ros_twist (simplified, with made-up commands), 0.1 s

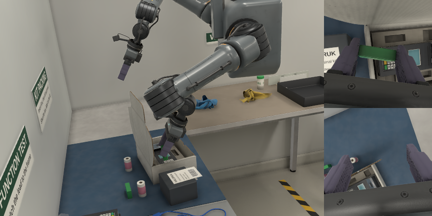R 509 -150 391, 50 0 -87, 0 -100 0, 91. L 356 121 146, 50 -4 -86, 4 -100 8, 59. Base. Camera 311 1341 797, 3 -93 -37, -100 1 -10

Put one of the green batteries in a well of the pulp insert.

right_twist: {linear: {x: 0.000, y: 0.000, z: 0.000}, angular: {x: 0.00, y: 0.00, z: 0.00}}
right_gripper: {position: 0.091}
left_twist: {linear: {x: 0.081, y: -0.111, z: -0.051}, angular: {x: 0.14, y: -0.22, z: 0.33}}
left_gripper: {position: 0.054}
cmd_vel: {linear: {x: 0.000, y: 0.000}, angular: {z: 0.00}}
